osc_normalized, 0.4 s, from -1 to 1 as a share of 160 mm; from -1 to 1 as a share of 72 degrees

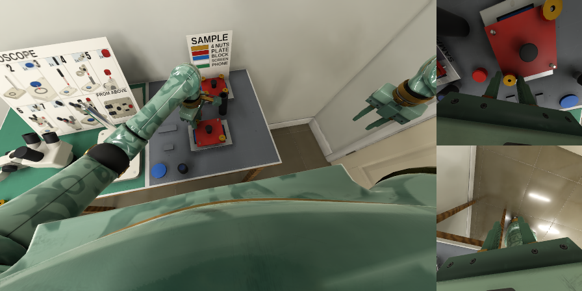R 301 -553 139, 1 0 -100, -87 -49 -1, 37. L 462 11 62, -1 0 -100, -86 52 1, 33. Base. Camera 122 -12 574, 39 -8 -92, -19 -98 0

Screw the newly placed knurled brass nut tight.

[0.000, 0.000, 0.000, 0.000, 0.000, 0.000, 0.33, 0.003, -0.004, 0.005, 0.000, 0.001, 0.039, 0.39, 0.000, 0.000, 0.000]
